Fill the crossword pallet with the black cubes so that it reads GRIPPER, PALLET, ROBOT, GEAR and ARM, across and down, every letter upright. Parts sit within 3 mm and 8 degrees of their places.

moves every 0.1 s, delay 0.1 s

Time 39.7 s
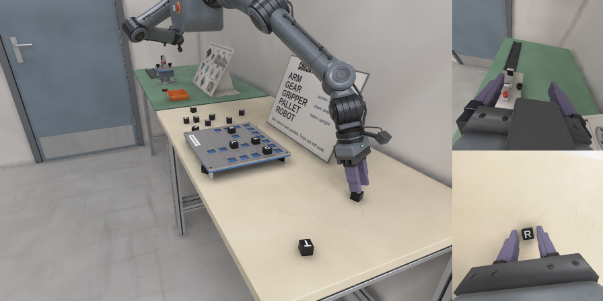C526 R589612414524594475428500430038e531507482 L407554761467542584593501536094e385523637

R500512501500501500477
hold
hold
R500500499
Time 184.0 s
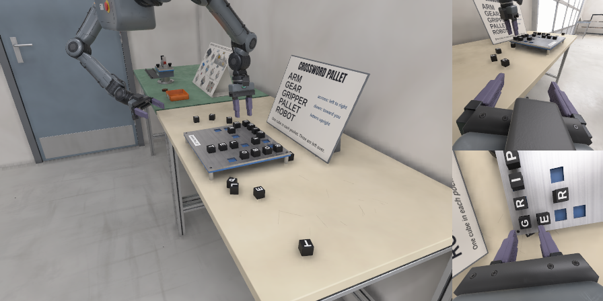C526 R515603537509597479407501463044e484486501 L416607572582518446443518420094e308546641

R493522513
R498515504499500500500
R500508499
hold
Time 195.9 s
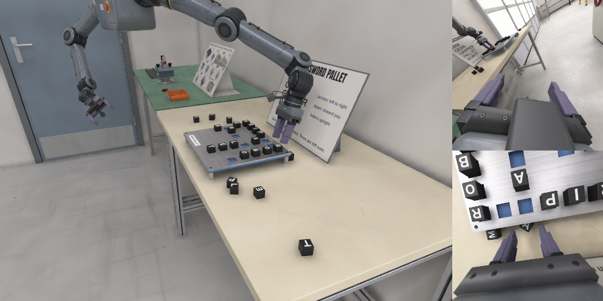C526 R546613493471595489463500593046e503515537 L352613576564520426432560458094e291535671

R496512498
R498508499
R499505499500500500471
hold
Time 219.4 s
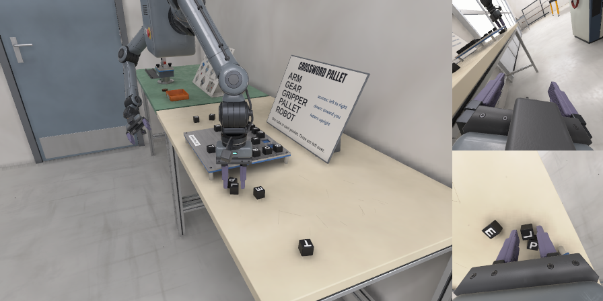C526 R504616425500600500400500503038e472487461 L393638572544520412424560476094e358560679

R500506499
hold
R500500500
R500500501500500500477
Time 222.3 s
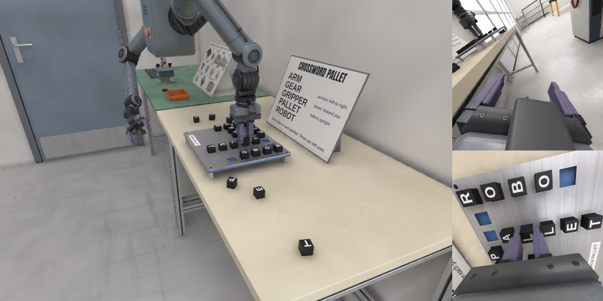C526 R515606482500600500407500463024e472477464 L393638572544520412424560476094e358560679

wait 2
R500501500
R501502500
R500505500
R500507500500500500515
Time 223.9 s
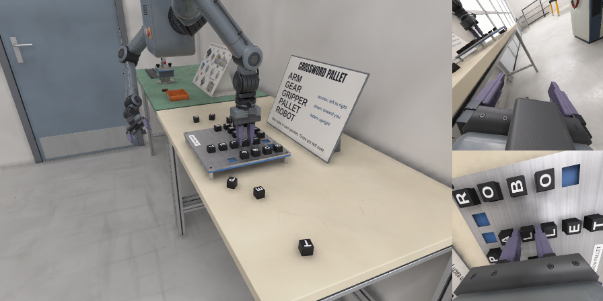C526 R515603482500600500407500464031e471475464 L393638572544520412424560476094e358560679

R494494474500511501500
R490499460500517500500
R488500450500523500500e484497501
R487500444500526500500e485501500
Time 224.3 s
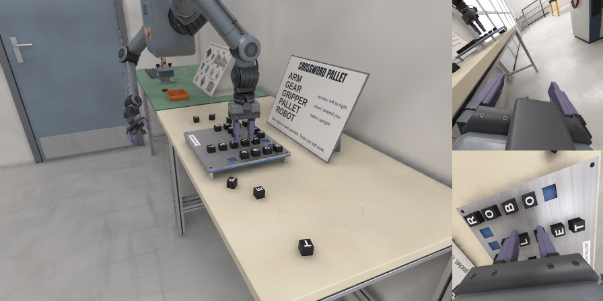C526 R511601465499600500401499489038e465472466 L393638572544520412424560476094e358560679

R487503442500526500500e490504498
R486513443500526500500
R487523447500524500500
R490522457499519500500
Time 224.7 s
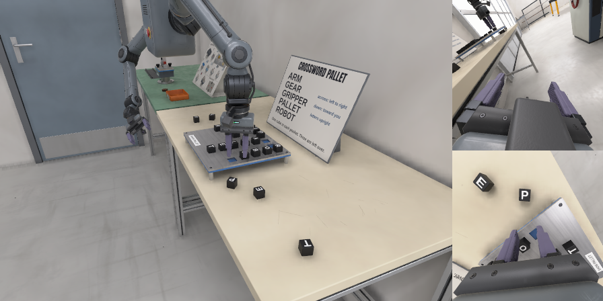C526 R505605443500600501403499524038e464478463 L393638572544520412424560476094e358560679

R493515469499514500500
R496508484499508500500
hold
hold
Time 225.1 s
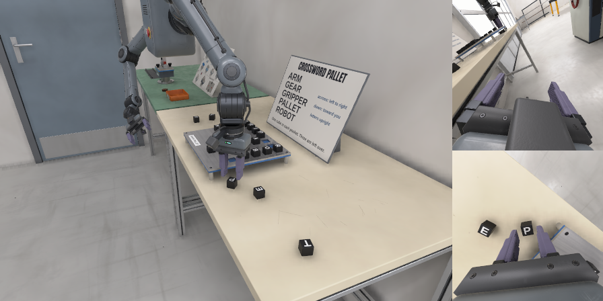C526 R502611432499600500409499541038e465482462 L393638572544520412424560476094e358560679

hold
R501508500500499500500
R501515500
R500515501500499500500
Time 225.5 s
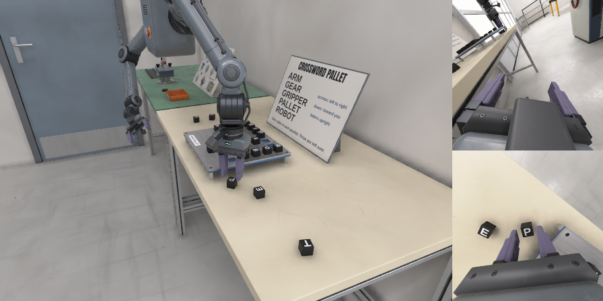C526 R503613432500600500408500540038e467484461 L393638572544520412424560476094e358560679

R500511501500499500477
R500506500
hold
hold
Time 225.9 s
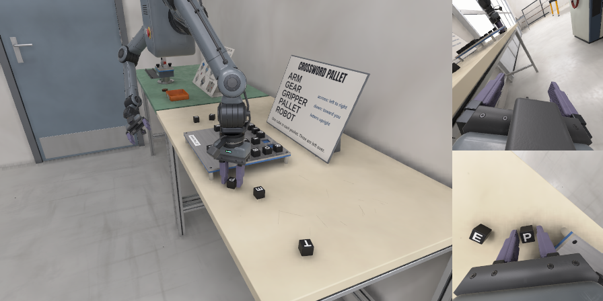C526 R503617432500600500408500539028e468486461 L393638572544520412424560476094e358560679

hold
hold
R501498502500499500500
R504486508500491500500
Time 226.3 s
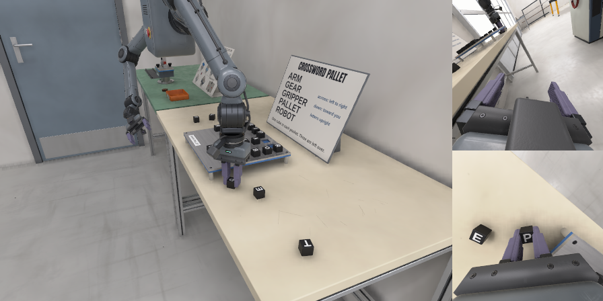C526 R503617432500600500408500539024e468486461 L393638572544520412424560476094e358560679

R508472516500481500500
R513463525500471500500e492473509
R518462532501463500500
R520473536501458500500
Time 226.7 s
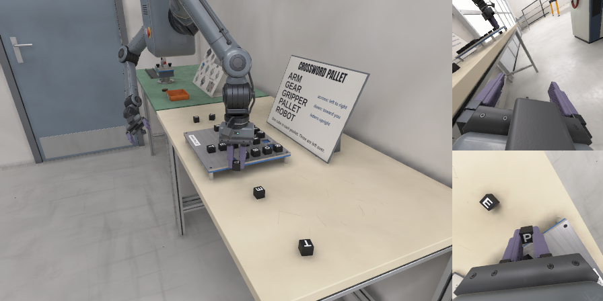C526 R509602442500600500400500497024e465474465 L393638572544520412424560476094e358560679

R520487538500456500500
R521497539500455500500
R521500539501455500500
R521500539501455500500e516501501
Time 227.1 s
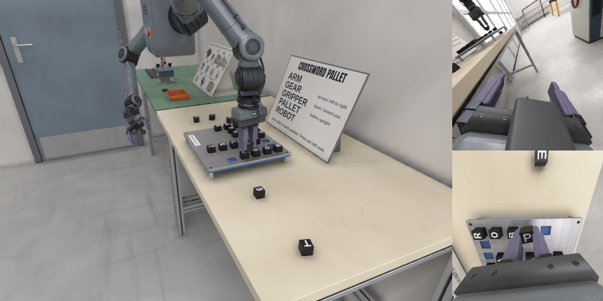C526 R518599460500600500425500434024e472469467 L393638572544520412424560476094e358560679

R520500538500456500500e516504500
R520501538500456500500
R521500538500456500500
R520500537500457500500
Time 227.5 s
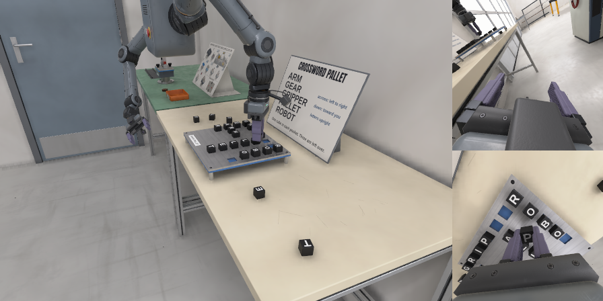C526 R527599477500600499484499401024e480471467 L393638572544520412424560476094e358560679

R518501534501460500500
R514508527501468500500
R510514520500477500500
R506515511500488500500
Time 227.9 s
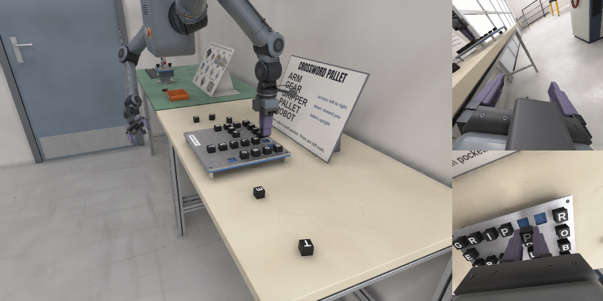C526 R534602489500600500534500406024e489477466 L393638572544520412424560476094e358560679

R502513503
R500507499
R499502499
hold
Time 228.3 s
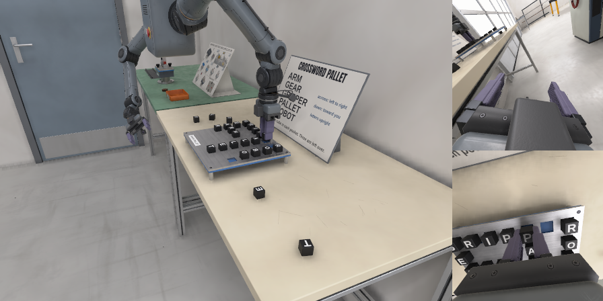C526 R534606490500600500537500407024e491480466 L393638572544520412424560476094e358560679

hold
R500502500
R500504500
R500506500500499500500
R500507500499499500515
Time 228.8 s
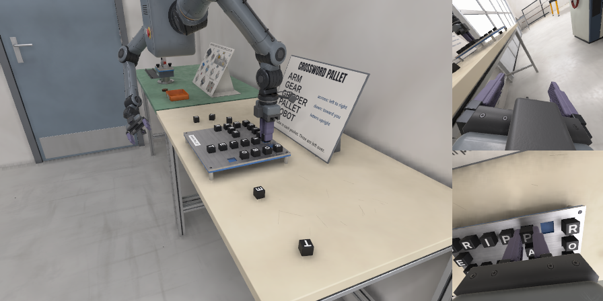C526 R534607490500600500537500407024e491481466 L393638572544520412424560476094e358560679

R500505500499500500507
hold
hold
hold
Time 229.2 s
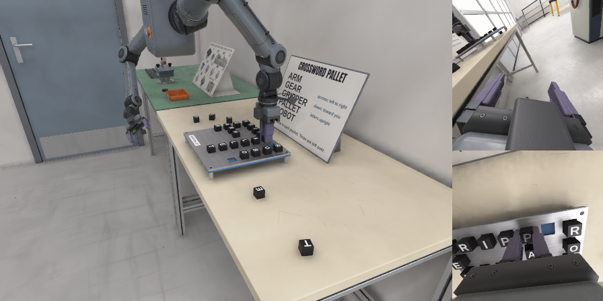C526 R534608490500600499537499407034e492482466 L393638572544520412424560476094e358560679

hold
hold
hold
R500486500
R500474498500500500507
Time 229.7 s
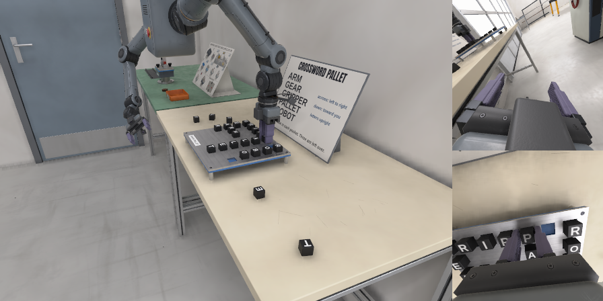C526 R534606490500600500537500407031e491481466 L393638572544520412424560476094e358560679

R499480487
R496493477
R494499465
R493500454e488491501
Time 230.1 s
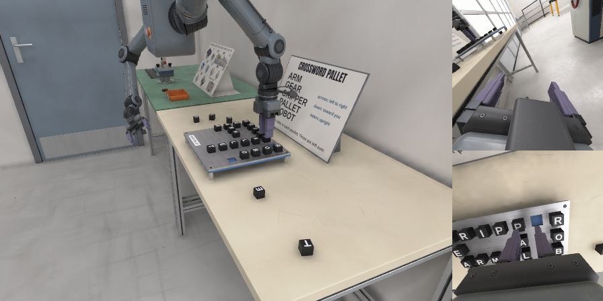C526 R532601477500600499537500407038e487474467 L393638572544520412424560476094e358560679

R491500448
R491500446
R491500445
R490500445
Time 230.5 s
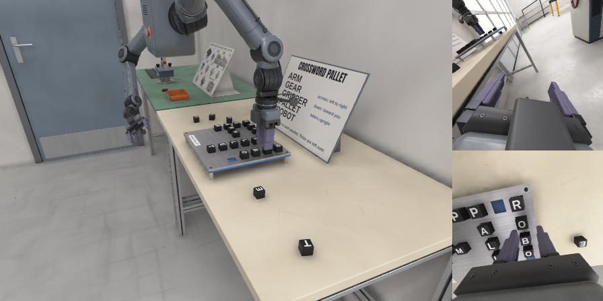C526 R529601456500600500537500407038e483472468 L393638572544520412424560476094e358560679

R490500445
R491502446
R492513448
R492524452
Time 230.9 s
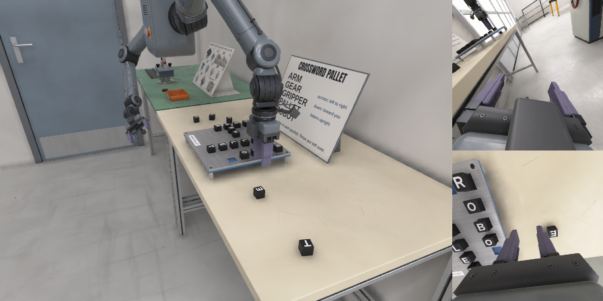C526 R524604432500600500537500407038e485476466 L393638572544520412424560476094e358560679

R493523461
R495516472
R497508485
hold
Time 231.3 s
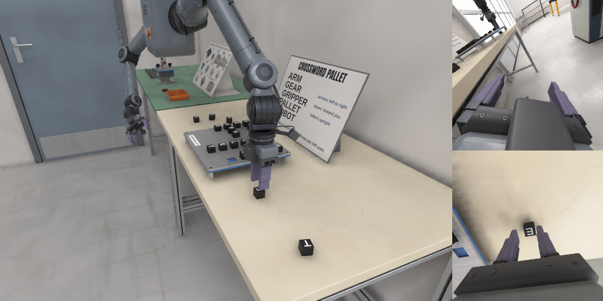C526 R522611419500600500537500407038e489485464 L393638572544520412424560476094e358560679

hold
hold
R500508500
R500516500500499500500
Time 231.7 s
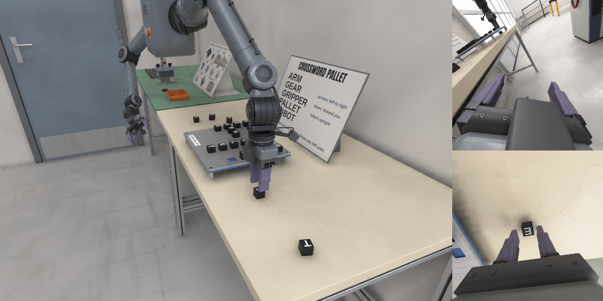C526 R522612419500600499537500407038e489486464 L393638572544520412424560476094e358560679

R500516501
R500511500500500500477
R500505500
hold
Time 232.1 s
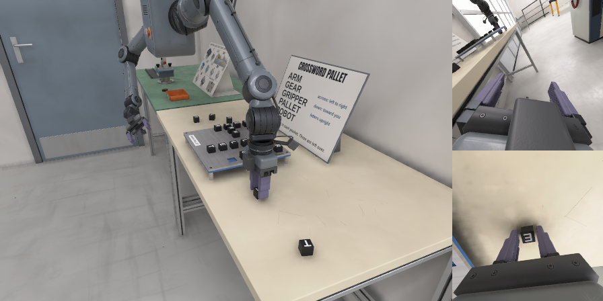C526 R522617419500600500538500407038e491490463 L393638572544520412424560476094e358560679

hold
hold
hold
hold
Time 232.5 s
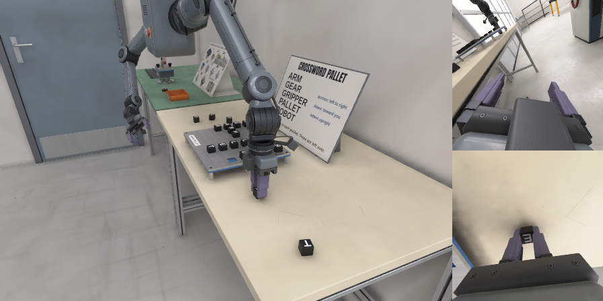C526 R522617419500600500538500407024e491490463 L393638572544520412424560476094e358560679

hold
R501498501500502500500
R502486506500510500500
R503472513500519500500e483477501
R505463520500530500500
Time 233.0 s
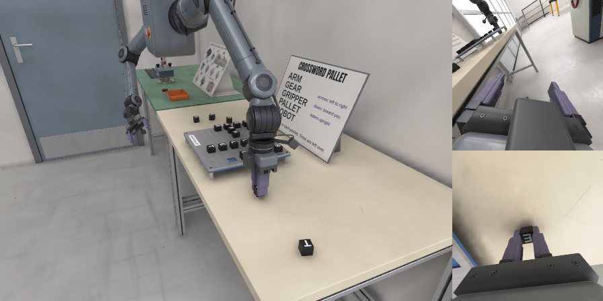C526 R523611422500600499523499403024e487485464 L393638572544520412424560476094e358560679

R507461526501538500500
R507473529501543500500
R508488531501545500500
R508496532500546501500
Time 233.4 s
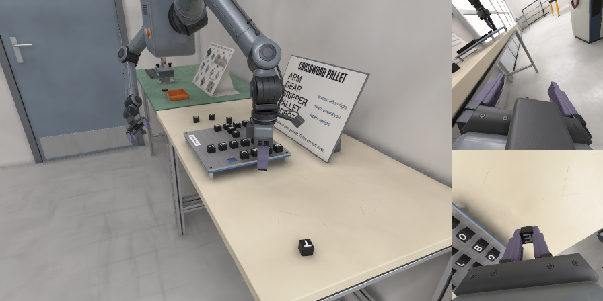C526 R526599435501600500460500408024e478477464 L393638572544520412424560476094e358560679

R508499531500547501500
R509500531500547500500
R509500531500546500500
R508500531500546500500e493512495
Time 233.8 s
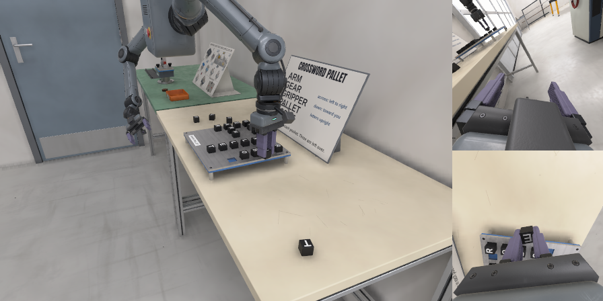C526 R529599447500600499414500450024e475480463 L393638572544520412424560476094e358560679

R508500531501546500500
R508501531501546500500
R508501531500546500500
R509500532500547500500
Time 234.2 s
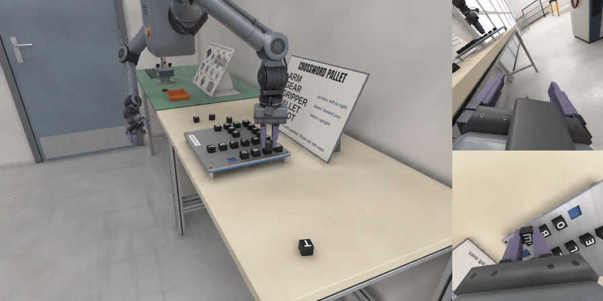C526 R533599461500600500402500518024e474485461 L393638572544520412424560476094e358560679

R508500531500546500500
R507500530500544500500
R507501528501542500500e507514498
R506507522501534500500
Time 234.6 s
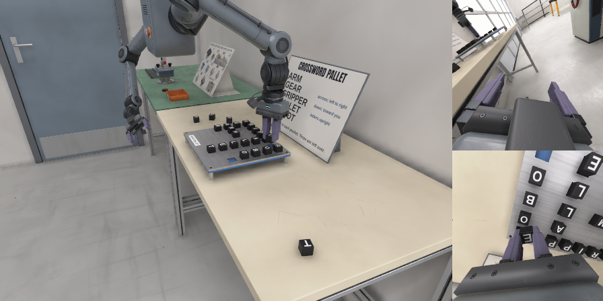C526 R537599474500600500436501577024e476490460 L393638572544520412424560476094e358560679

R505514516500524501500
R502516509500513500500
R501513502
R499507499
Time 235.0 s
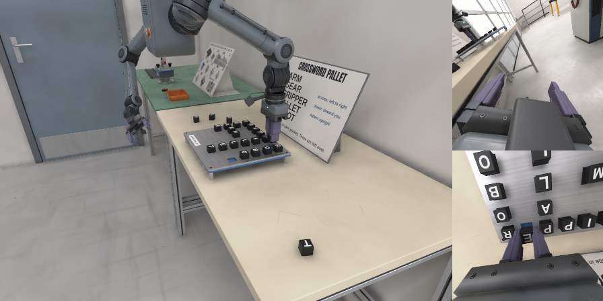C526 R538605480500600500463500593024e481494460 L393638572544520412424560476094e358560679

hold
R500500500
hold
hold
R500502500
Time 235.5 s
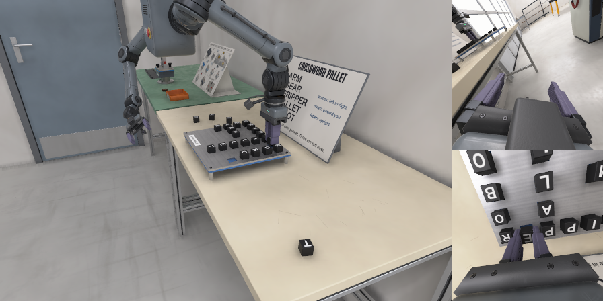C526 R538606480500600500462500593024e481494460 L393638572544520412424560476094e358560679

R500504500
R500506500
R500507500500500500514
R500505500500500500507
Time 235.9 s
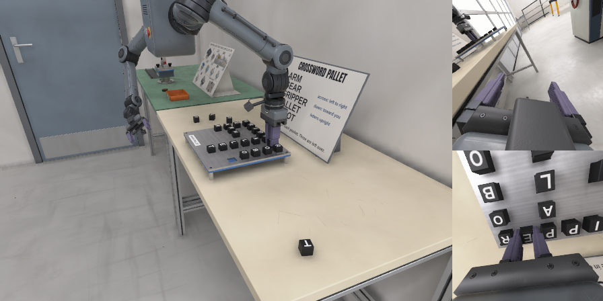C526 R538608480500600500462500593024e482495460 L393638572544520412424560476094e358560679

hold
hold
hold
hold
